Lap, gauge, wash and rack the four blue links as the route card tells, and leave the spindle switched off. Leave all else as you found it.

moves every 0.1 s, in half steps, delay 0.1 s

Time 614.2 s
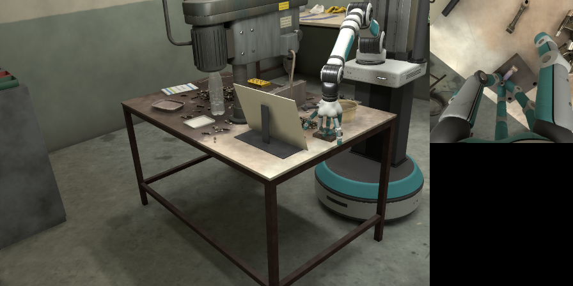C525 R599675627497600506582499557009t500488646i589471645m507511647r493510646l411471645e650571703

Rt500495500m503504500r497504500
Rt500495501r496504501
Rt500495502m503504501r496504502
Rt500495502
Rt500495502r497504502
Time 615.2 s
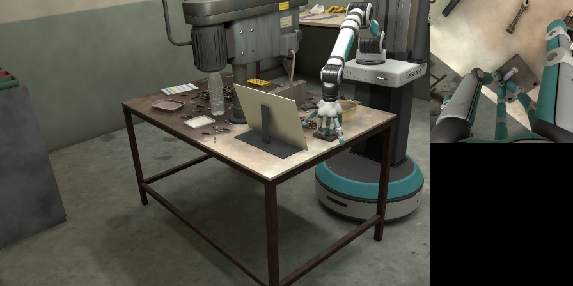C525 R599675627497600506582499557016t500485645i605466636m510514646r491513645l396466636e650571703

Ri494502504m498497498l506502505
Rt500499501i494502504m500499500r500500501l506502504
Rm501500500r499501501l504501503
Ri496501502l501500500
Rt500499501i498501501
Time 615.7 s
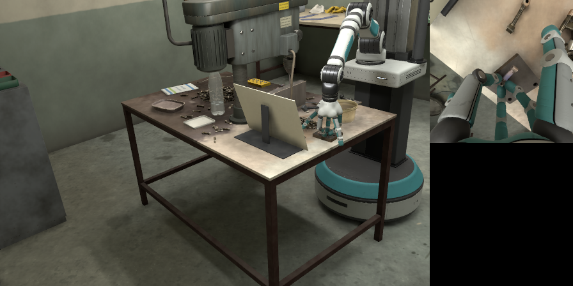C525 R599676627497600506582499557010t500488644i598468640m508511645r492510644l402468641e650571703

Rt500498501i501500499r499502501
Ri504499498m500501500l498500499
Rt500497502i505498497m500501501r499502502l497499498
Ri505498497l496499497
Rt500498501i504499497
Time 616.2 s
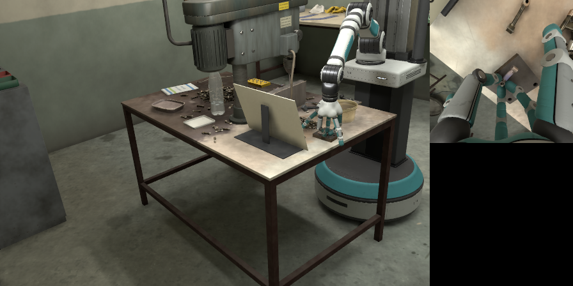C525 R599676627497600506582499557011t500488644i601467639m509512645r492511644l399467639e650571703

R501502504501502502500t500498501l497499498
R503500503502504506500i503499498l497499498
R503498503503504509500t500498501i503499498l497499498
R503498503501504510500t500498501i503499497l497499498
R503500501500504506500t500498501i503499498m501501501r498503502l497499497
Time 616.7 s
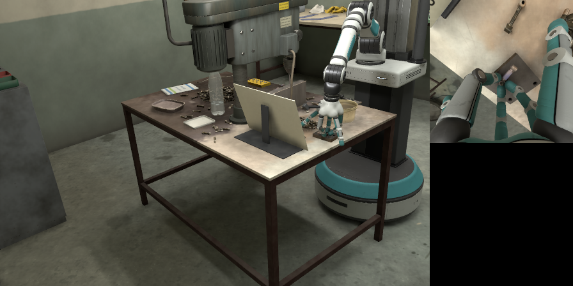C525 R599675627492599507584502555012t500486645i606466635m509512646r492510645l394466635e651570702

Rt500497501i507498494r497504502l494498494
Rt500498501i506498495m501501501
R501500504t500500501r498503503
Rt500504501m498497501r500499502
Rt500505500
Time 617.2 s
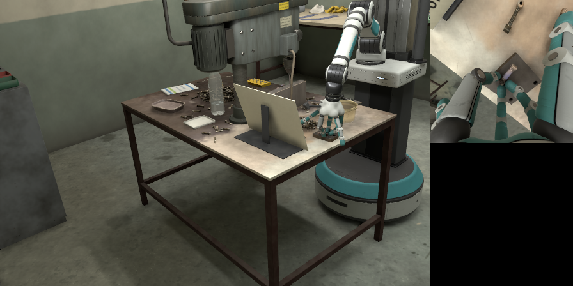C525 R599675627491599507584504554014t500484647i612464630m509513646r492511645l388464629e652570702

Rt500506500m497496500r502497501
Rt500506499m496495499
Rt500502499m499498499r501500500
Rt500505496i499500500m497496497r502498498l500500501
Rt500509494i497501503m495493495r504495496l502501502
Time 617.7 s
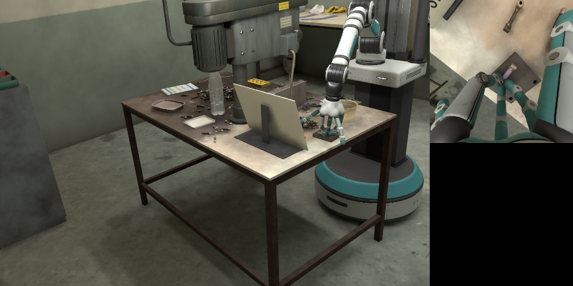C525 R600675627491599507584504554008t500488648i613464629m508510648r493509647l388463629e652570703

Rt500512493i494502506m493491494r505493495l506502505
Ri493502506l506502505
Ri493502505l506502505
Ri494502504l506502505
Ri495501503l506502505
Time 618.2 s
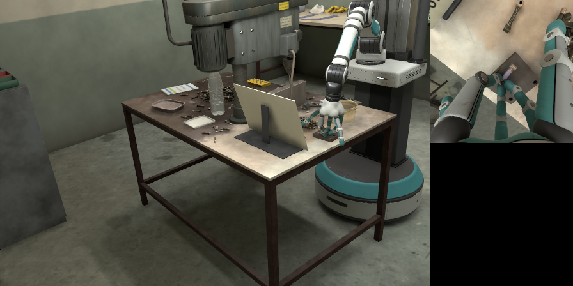C525 R600675627491599507584504554007t500489647i603467638m507510647r494509646l394466635e652570702

Ri494502504l506502504
Ri493502504l506502504
Ri494502504l507502504
Ri496502502l507502504
Ri496501502l507502504
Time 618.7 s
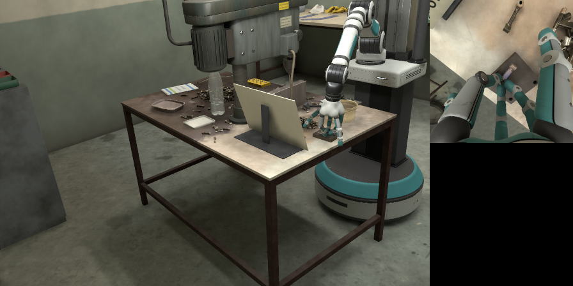C525 R600675627491599507584504554006t500489647i595469642m507510647r494508646l402468640e652570702

Ri498501501l507502503
Ri497501501
hold
hold
hold
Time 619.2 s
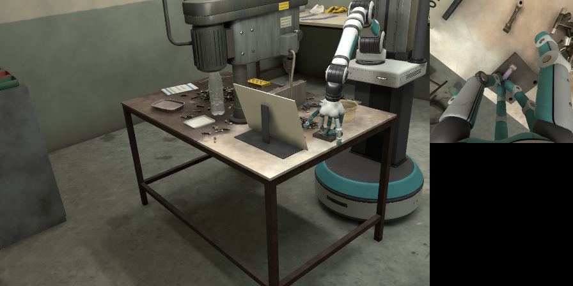C525 R600675627491599507584504554006t500489647i590471645m507510647r494508646l411471645e652570702

R499496503
R499490503t500512492m493490493r506492494
R501476504t500513493
R501466504i499500500
R501466502
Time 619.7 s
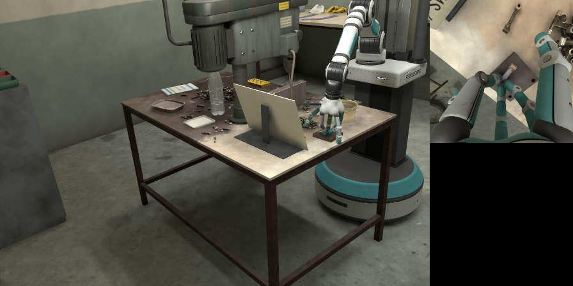C525 R600672627491599507584504554006t500489647i590471645m507510647r494508645l411471645e652569703

R501472504
R508480512500502500500
R518484523500504500500
R532478540497506499500
R547472556497508497500
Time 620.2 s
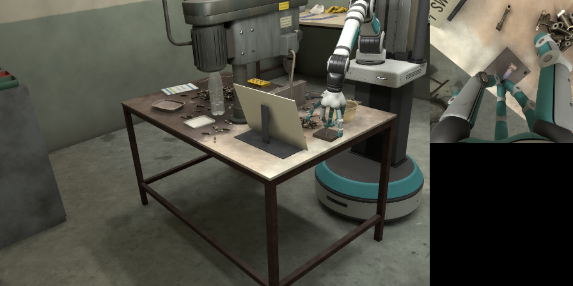C525 R601667629491599507585504553006t500489647i588471645m507510647r494508645l411471645e654564706

R556468565497512497500
R560466570496512495500
R561468574496512495500
R560470577496514495500
R560474577496514495500
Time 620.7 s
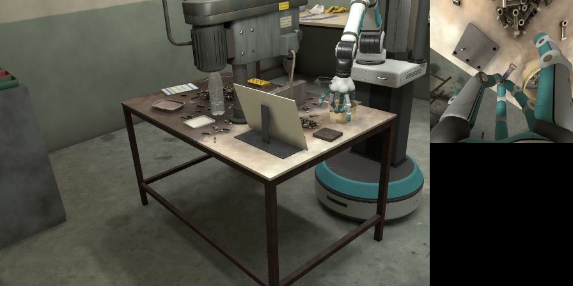C525 R618658649495600504591503542006t500489647i588471645m507510647r494508645l411471645e664546721

R556478578496514495500
R553480575496514495500
R547482569498514494500
R534488552499510496500
R520492533499506498500
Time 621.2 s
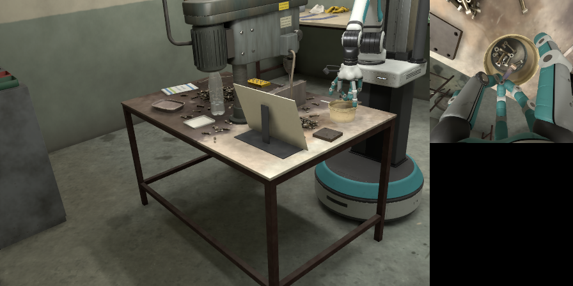C525 R632653667499600500595501531006t500489647i588471645m507510647r494508645l411471645e674534740

R510496516
hold
R501498502
hold
hold
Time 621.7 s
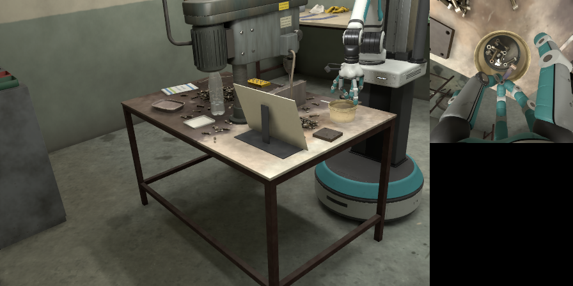C525 R635652671500600500596500528006t500489647i588471645m507510647r494508645l411471645e677532744

hold
hold
hold
hold
hold
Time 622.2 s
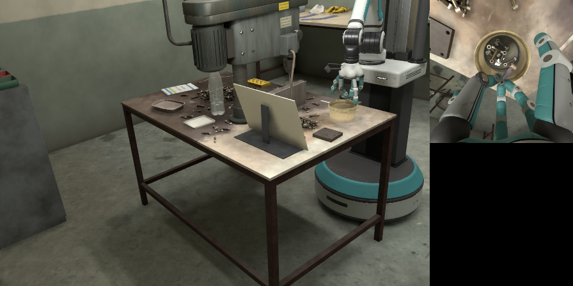C525 R634652671500600500596500528006t500489647i588471645m507510647r494508645l411471645e677532744

hold
hold
hold
hold
hold
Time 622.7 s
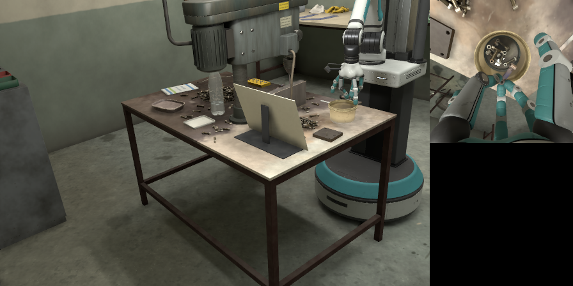C525 R634652671500600500596500528006t500489647i588471645m507510647r494508645l411471645e677532744

hold
hold
hold
hold
Rt500513492r506493495
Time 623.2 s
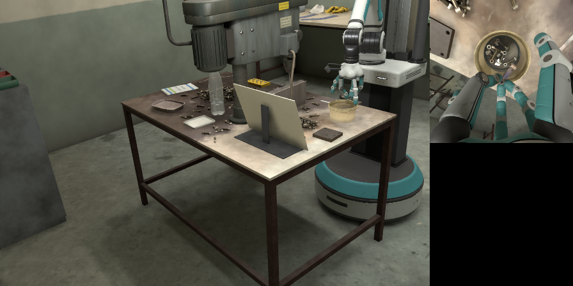C525 R634652671500600500596500528006t500489647i588471645m507510647r494508645l411471645e677532744

hold
hold
hold
hold
hold
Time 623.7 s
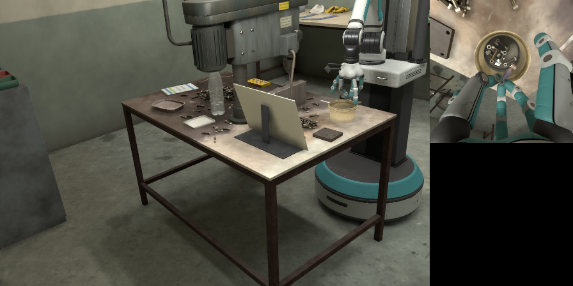C525 R634652671500600500596500528006t500489647i588471645m507510647r494509646l411471645e677532744

hold
hold
hold
hold
hold
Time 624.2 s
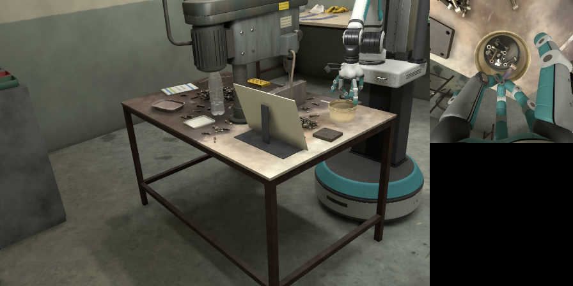C525 R634652671500600500596500528006t500489647i588471645m507510647r494509646l411471645e677532744

hold
hold
hold
hold
hold
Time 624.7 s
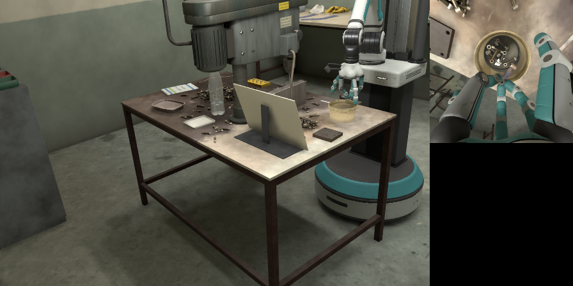C525 R634652671500600500596500528006t500489647i588471645m507510647r494509646l411471645e677532744

R487508506499502498500
R477520512499504496500
R474534515500504487500
R480544515500504477500
R493550511501502466500
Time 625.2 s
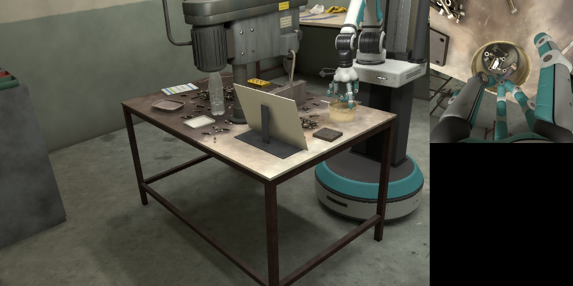C525 R630658673507600500596493526006t500489647i588471645m507510647r494509646l411471645e673534741

R507548508502500461500t500512493r506493495
R511544507504500469500
R510538505503500478500
R508532504504500486500
R503526503504500492500
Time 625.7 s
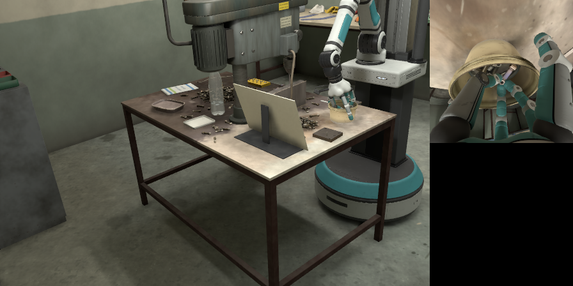C525 R632671675534594503591466525006t500489647i588471645m507510647r494509646l411471645e660542731

R501518502498500494500
R499510503494502494500
R501504504497502492500
R502500506503500490500
R501500504501500497500
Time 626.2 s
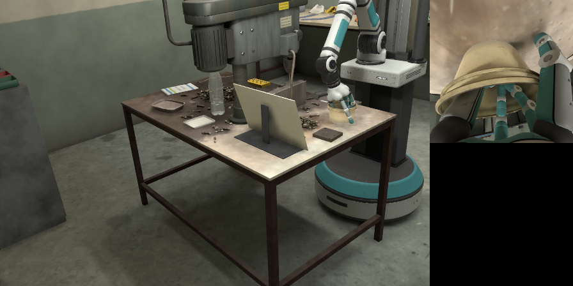C525 R633674675540592503589460524006t500489647i589471645m507510647r494509646l411471645e656545728

R498502501494500506500
R496500499491500510500
R496498501493502511500
R501500502499500503500
R504500505504500492500
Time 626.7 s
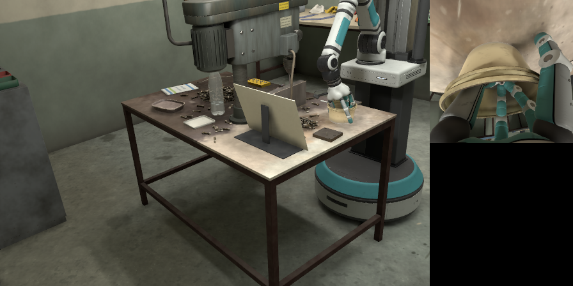C525 R632674674535594499591467525006t500489647i589471645m507510647r494509646l411471645e657543730

R504500505506500487500
R504500507506500487500
R501500504501500496500
R498500501496500506500
R497500499491500511500
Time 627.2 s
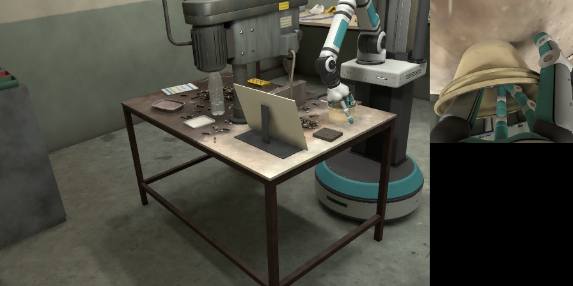C525 R633674675540592502589461524006t500489647i589471645m507510647r494509646l411471645e655545728

R497500499491500511500
R501500502498500501500
R504500505505500490500
R504500507508500487500
R504500507507500489500
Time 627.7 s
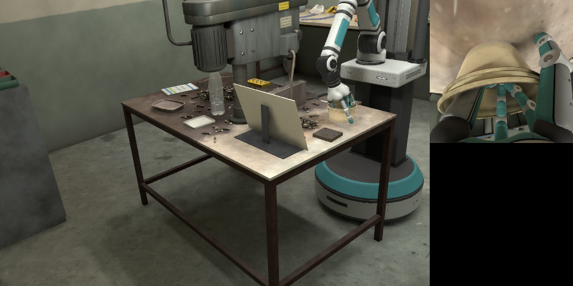C525 R633674674537593501590464525006t500489647i589471645m507510647r494509646l411471645e656544729

R501500504501500497500
R498500501494500506500
R496500499491502510500
R496500499492502509500
R501500502498500501500
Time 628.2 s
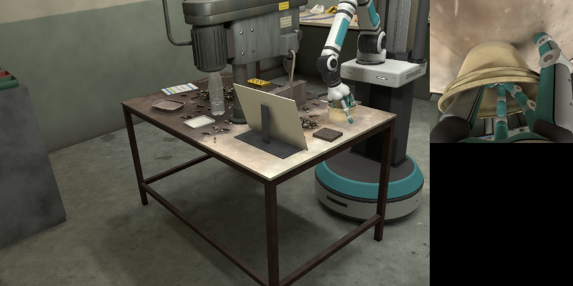C525 R632674674536593499591466525006t500489647i589471645m507510647r494509646l411471645e657544729

R504500505504500492500
R504500505506500487500
R504500507506500487500
R501500504501500497500
R498500501496500506500
